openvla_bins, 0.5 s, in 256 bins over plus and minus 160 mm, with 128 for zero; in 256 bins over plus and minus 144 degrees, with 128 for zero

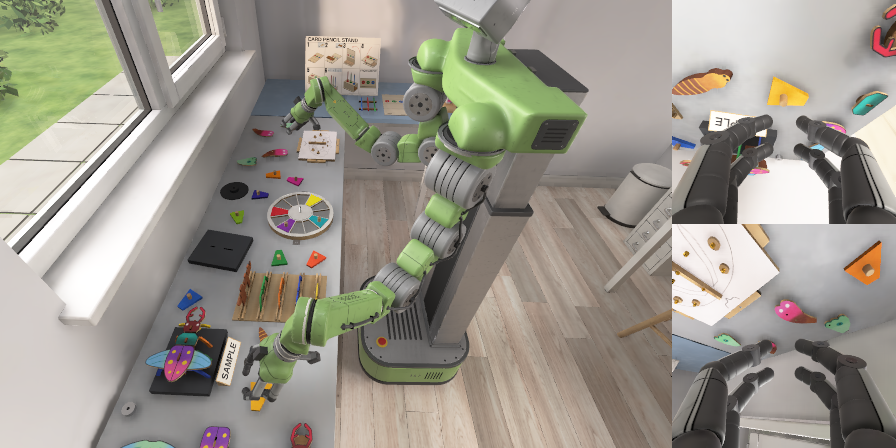R -180 -396 1377, -52 26 82, -62 55 -57, 24, tips 18 -20 146, 18 20 147, -18 20 147, -18 -20 147. L -176 341 737, -53 67 52, 17 69 -70, 25, tips 18 21 147, 18 -21 146, -18 -20 146, -18 20 146. Base. Camera 840, 2 -72 -70

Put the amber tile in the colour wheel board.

128 128 128 128 128 128 49 128 128 128 128 128 128 128 128 128 128 128 128 118 148 148 128 128 128 51 128 128 128 128 128 128 128 128 128 128 128 128 128 128 128
